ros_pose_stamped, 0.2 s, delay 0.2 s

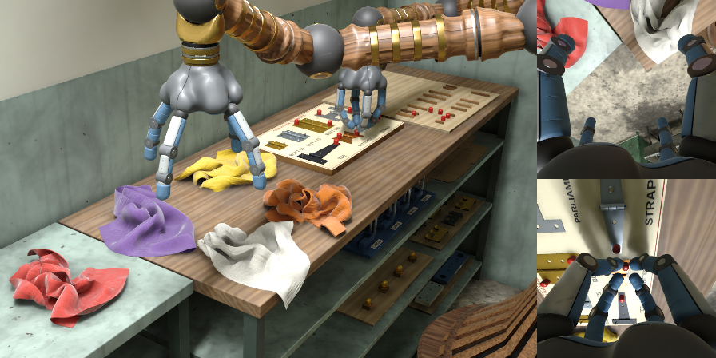R 569 -41 56, 0 0 -100, -60 80 0, 22, tips 0 -21 179, 20 0 178, 0 20 179, -20 0 178. L 520 800 259, 0 0 -100, 0 -100 0, 195, tips 0 110 179, 110 0 179, 0 -110 179, -110 0 179. Base. Camera -95 1694 746, 43 -79 -43, -87 -49 2
right_pose: {position: {x: 0.5689, y: -0.0408, z: 0.0561}, orientation: {x: -0.319, y: 0.948, z: 0.000, w: 0.002}}
right_gripper: {position: 0.0216}
right_thumb: {thumb_x: 0.0000, thumb_y: -0.0211, thumb_z: 0.1786}
right_index: {index_x: 0.0203, index_y: -0.0004, index_z: 0.1784}
right_middle: {middle_x: 0.0000, middle_y: 0.0201, middle_z: 0.1785}
right_ring: {ring_x: -0.0200, ring_y: -0.0004, ring_z: 0.1783}
left_pose: {position: {x: 0.5198, y: 0.8001, z: 0.2586}, orientation: {x: 1.000, y: 0.000, z: -0.001, w: 0.000}}
left_gripper: {position: 0.1954}
left_thumb: {thumb_x: 0.0000, thumb_y: 0.1097, thumb_z: 0.1788}
left_index: {index_x: 0.1098, index_y: 0.0000, index_z: 0.1788}
left_middle: {middle_x: 0.0000, middle_y: -0.1098, middle_z: 0.1788}
left_ring: {ring_x: -0.1098, ring_y: 0.0000, ring_z: 0.1788}
base: {forward: 0.0000, left: 0.0000, turn_left: 0.000}

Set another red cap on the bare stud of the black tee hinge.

right_pose: {position: {x: 0.5336, y: -0.1074, z: 0.0810}, orientation: {x: -0.244, y: 0.970, z: 0.002, w: -0.001}}
right_gripper: {position: 0.0218}
right_thumb: {thumb_x: 0.0000, thumb_y: -0.0212, thumb_z: 0.1786}
right_index: {index_x: 0.0204, index_y: -0.0004, index_z: 0.1784}
right_middle: {middle_x: 0.0000, middle_y: 0.0203, middle_z: 0.1785}
right_ring: {ring_x: -0.0202, ring_y: -0.0004, ring_z: 0.1783}
left_pose: {position: {x: 0.5194, y: 0.7996, z: 0.2590}, orientation: {x: 1.000, y: 0.000, z: -0.001, w: 0.000}}
base: {forward: -0.0001, left: 0.0000, turn_left: 0.000}
